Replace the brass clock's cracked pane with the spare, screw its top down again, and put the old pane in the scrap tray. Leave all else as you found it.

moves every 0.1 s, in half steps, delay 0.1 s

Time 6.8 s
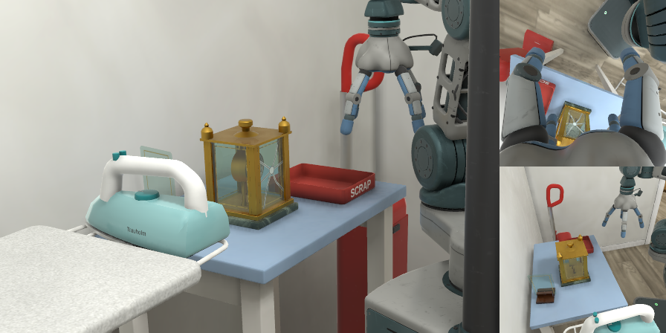C515 R560586641500600500417500445160t500407658i593500658m500593658r407500658e588529577

hold
R500496500
R500484500e500484500
R500468500e500466500
R500452500e502456502
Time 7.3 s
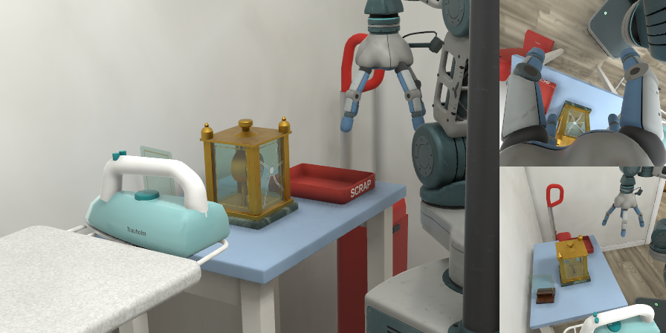C515 R560583641500600500417500445160t500407658i593500658m500593658r407500658e588528577

R500442500e511454502
R500442500e511454502
R500450498e504454501
R500454498e498456500
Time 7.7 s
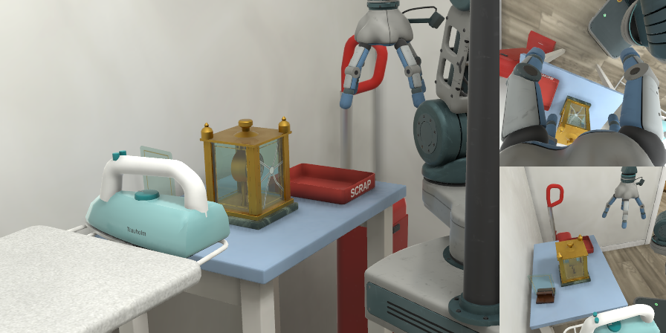C515 R560572641500600501417501445160t500407658i593500658m500593658r407500658e589518578

R500454500e498454500
R500456500e496454501
R502464500e487456496
R500480500e489472496
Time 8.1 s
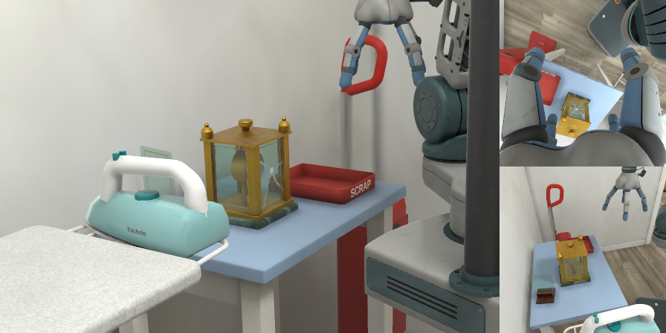C515 R560563641500600501417500445160t500407658i593500658m500593658r407500658e589508578

hold
hold
hold
hold
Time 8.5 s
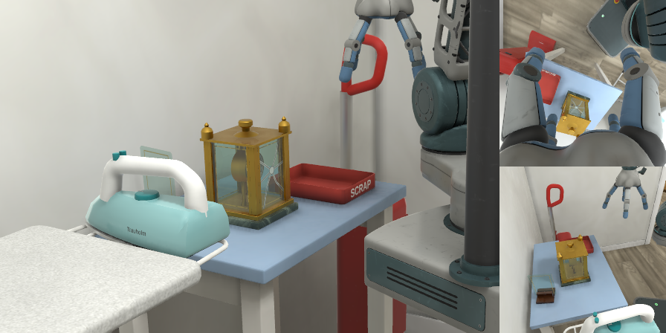C515 R560561641499600500417500445160t500407658i593500658m500593658r407500658e588505577

B501500502
B509500512
R500500500 B522501530
B535502548
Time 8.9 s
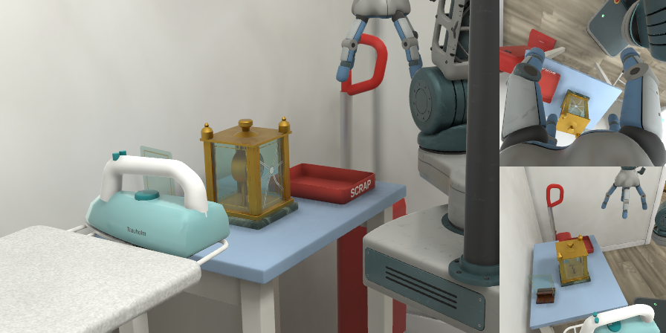C515 R557561642499600501418500443160t500407658i593500658m500593658r407500658e587505578

B542502556
B542502554
R500498498 B536502547
R500498498 B524501532
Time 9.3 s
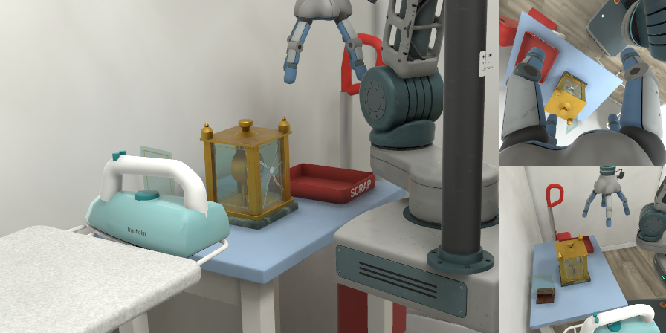C515 R529561648500600500428500430160t500407658i593500658m500593658r407500658e571505589

B510500512
R506500499
hold
hold
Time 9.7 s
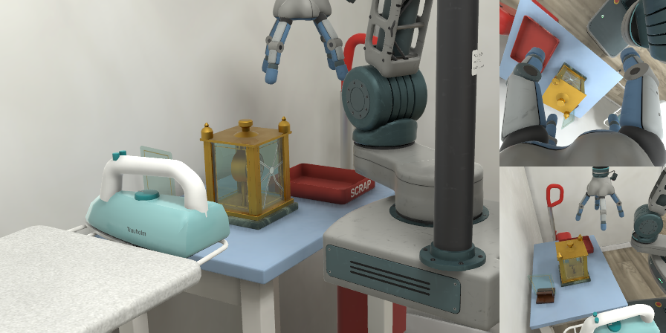C515 R523561649499600500431500427160t500407658i593500658m500593658r407500658e564505593

hold
hold
R483502505500540500500t500506500i494500500m500494500r506500500e478500491
R465504510500580500500t500512500i488500500m500488500r512500500e460498488
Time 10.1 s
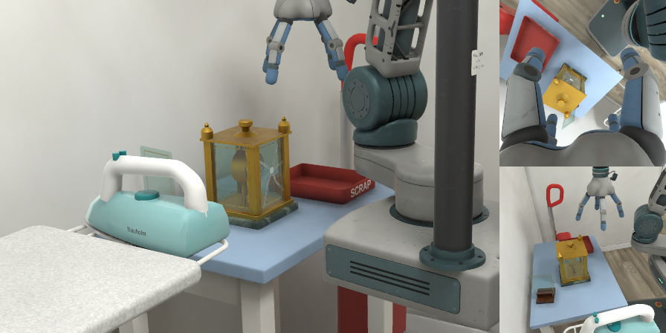C515 R523561649499600500429500430160t500407658i593500658m500593658r407500658e565505593

R457504509500598500500t500511500i489500500m500489500r511500500e455494495
R459502511500600500500t500511499i489500499m500489499r511500499e458492501
R461502512500598500500t500511500i489500500m500489500r511500500
R457504511500598500500t500511500i489500500m500489500r511500500
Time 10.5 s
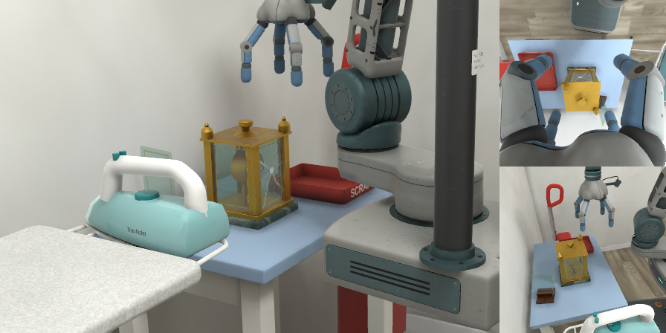C515 R514563652499600500400499493137t500422657i579500658m500579658r421500658e556504592

R457504511500598500500t500512500i488500500m500488500r512500500
R459504513500598500500t500511500i489500500m500489500r511500500
R460506515500598500500t500512500i489500500m500489500r511500500
R459506513502598500500t500512500i489500500m500489500r511500500
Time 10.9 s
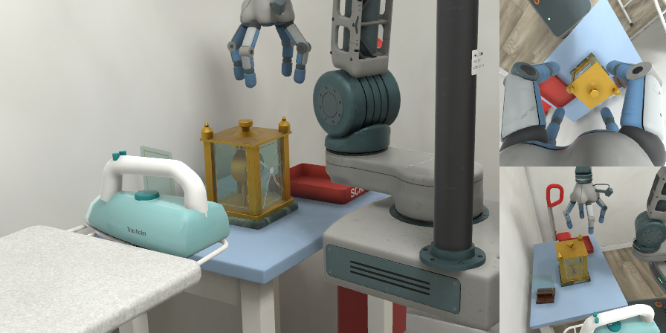C515 R505563654500600500421500561109t500437658i565500658m500565658r435500658e546502594

R459506513502598500500t500512500i489500500m500489500r511500500
R459504513500598500500t500512500i488500500m500488500r512500500
R459506513500598500500t500512500i488500500m500488500r512500500
R459506513500598500500t500505500i488500500m500488500r512500500
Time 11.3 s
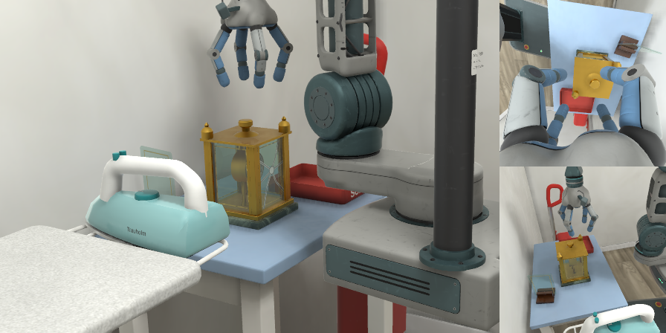C515 R497565657500600500481500598080t500452658i552500658m500552658r448500658e538502597

R459506513502598500500t500505500i494500500m500494500r506500500
R459504513502598500500i494500500m500494500r506500500
R459504513500598500500t500505499i493500498m500493498r507500498
R459506513500598500500t500513496i480500494m500480494r520500494
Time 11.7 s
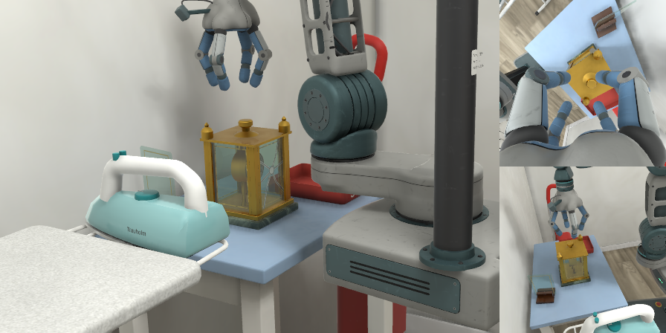C515 R488566660500600500551500586064t500459658i543500658m500543658r457500658e530503600

R461506512502598500500t500499500i499500500m500499500r501500500
R459506511502598500500t500496501
R459506511502598500500
R461506512502592500500
